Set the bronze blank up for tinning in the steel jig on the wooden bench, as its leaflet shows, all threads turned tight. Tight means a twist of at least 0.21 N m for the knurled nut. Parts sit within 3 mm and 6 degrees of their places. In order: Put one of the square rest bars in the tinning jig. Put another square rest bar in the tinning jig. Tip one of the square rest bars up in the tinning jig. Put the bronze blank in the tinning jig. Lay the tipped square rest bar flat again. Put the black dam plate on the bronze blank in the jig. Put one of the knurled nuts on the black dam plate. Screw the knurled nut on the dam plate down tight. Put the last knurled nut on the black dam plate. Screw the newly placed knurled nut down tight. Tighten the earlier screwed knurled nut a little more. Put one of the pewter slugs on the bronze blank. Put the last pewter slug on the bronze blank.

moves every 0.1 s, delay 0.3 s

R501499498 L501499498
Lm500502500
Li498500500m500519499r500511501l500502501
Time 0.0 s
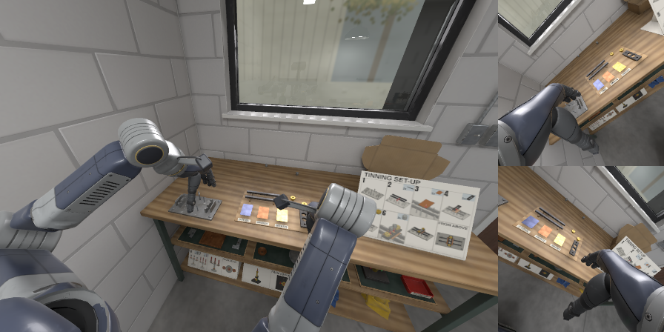C530 R543600328500600500531500595096t515488623i521606624m504606625r487607622l472604602e499600261 L465580346500600500469500405096t515512623i521394624m504394625r487393622l472396602e393568299

R500500499 Li496500500m500544485r500542494l502524507
Li495500500m501556462r502564467l506554496
Lm502542456r503552448l507562468
Li498500500m502519468r502524453l504539454
hold
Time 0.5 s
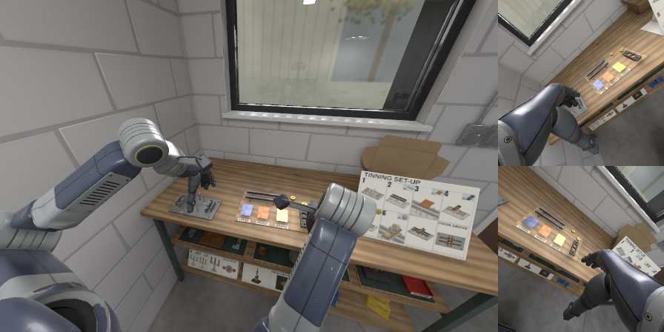C530 R543600328500600500531500595096t515488623i521606624m504606625r487607622l472604602e499600261 L465580346500600500469500405081t515512623i517394624m504438610r488436614l474422609e393568299

Lm501501493r500500493l500499484
Lt500499500i500501500m500500495r500500497l501500495
L502509500500499500500t500491501i500509501l501500497
L503523502500498500500t500488501i500511501
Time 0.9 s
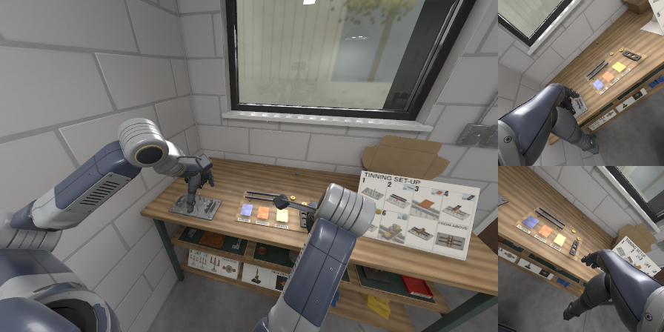C530 R543600328500600500531500595096t515488623i521606624m504606625r487607622l472604602e499600261 L465580346500600500469500405072t515512623i516395624m506457578r490460568l478461563e393568299

L505538505500497500500t500485501i500515501
L506549507500495500500t500487500i500514500l500500499e501527496
L507554507501495500500t500487500i500513500e500528493
L507555507501495500500t500486500i500512500e503530494
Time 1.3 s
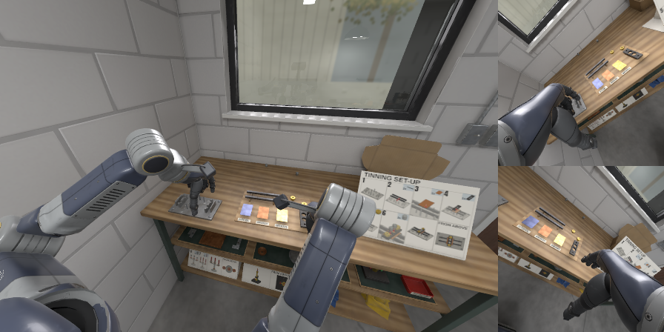C530 R543600328500600500531500595096t515488623i521606624m504606625r487607622l472604602e499600261 L466587347500600499471499404057t515502624i516405625m506456574r490460566l479461560e393571299

L507556506501495500500t500487500i500512500e506532494
L507556507501495500500t500489500i500512500e508531494
L507554507501495500500t500491500i500510500e508528494
L506551506500495500500t500493500i500504500e509526495
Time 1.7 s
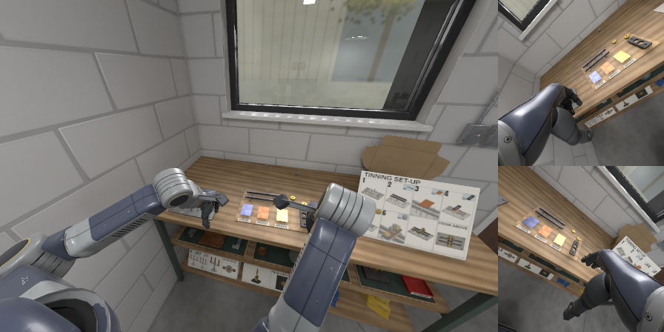C530 R543600328500600500531500595096t515488623i521606624m504606625r487607622l472604602e499600261 L469615351500600499479500402029t515484624i516423625m506456574r490460566l478461560e394587296

L505540505500496500500t500498500i499503500e509521496
L504526503501497500500t500501500i499501500e506514497
L502513501t500495499i500507499m500500499r500500499
Lt500499500i500501500m500500501r501500500
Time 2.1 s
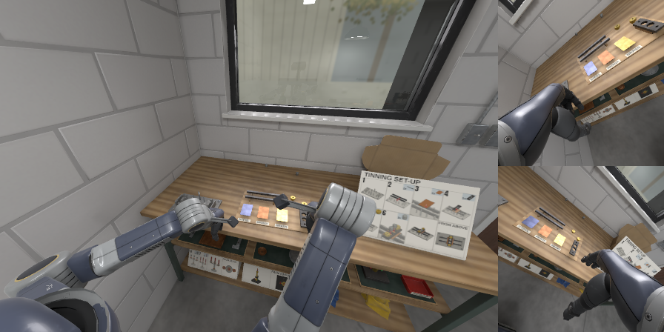C530 R543600328500600500531500595096t515488623i521606624m504606625r487607622l472604602e499600261 L471637354500600499486499401016t515475624i516431625m506457574r490460566l478461560e398598293

L500500499t501493499i501506499m500500499r500500499l501500499
Lt500501500i500497500m500500501r500500501l501500500
hold
hold
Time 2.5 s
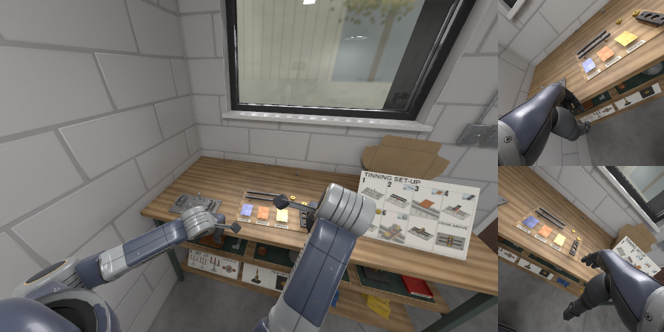C530 R543600328500600500531500595096t515488623i521606624m504606625r487607622l472604602e499600261 L472640355500600500487500401012t515473624i516435625m506457574r490460566l479461559e398600293

L501499498
L501498498
L501498498
hold
hold
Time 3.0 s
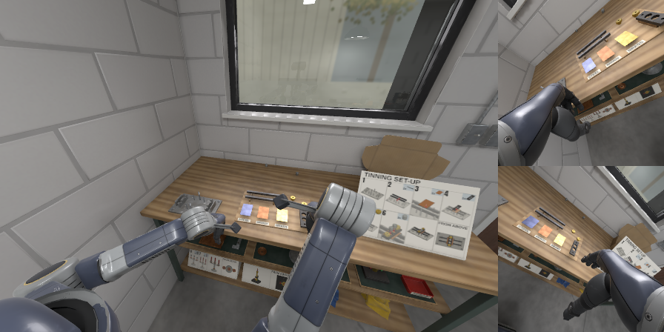C530 R543600328500600500531500595096t515488623i521606624m504606625r487607622l472604602e499600261 L472640355500600500487500401015t515474624i516433625m506457575r490460566l479461560e398600293

R501499499 L501498499
R501495499e500495500 L501495498e501495501
R501488498e500488500 L501488498e501489500
R501481498e500482500 L500481499e501482500
R501476498e500478502 L500476499e500478501
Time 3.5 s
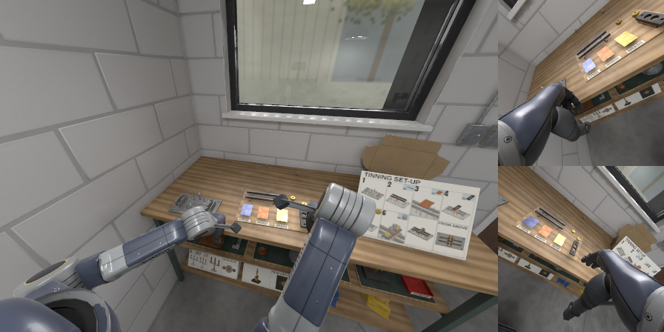C530 R543600328500600500531500595096t515488623i521606624m504606625r487607622l472604602e499600261 L472640355500600500487500401015t515474624i516433625m506457575r490460566l479461560e398600293

R501474498e500476503 L500473499e500477502
R501477499e500478502 L501476498e501479502
R501480499e500480501 L501480499e501480501
R501481498e500481500 L501481499e501481501
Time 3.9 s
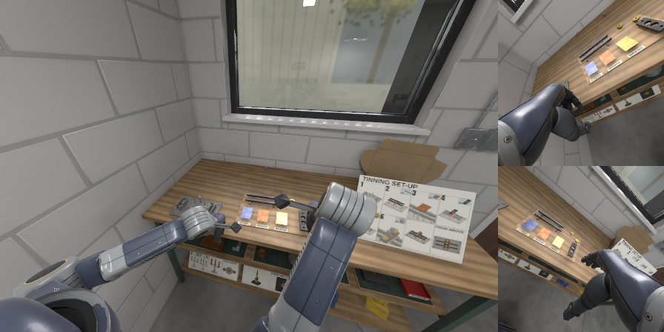C530 R543599328500600500531500595096t515488623i521606624m504606625r487607622l472604602e499598262 L472639355500600500487500401015t515474624i516433625m506457575r490460566l479461560e398598294

R500480498e500481500 L501480499e501481500
R500480498e501481500 L501479498e501480500
R501479498e501480500 L500479498e500479500
R501479499e500479501 L500479498e500479500
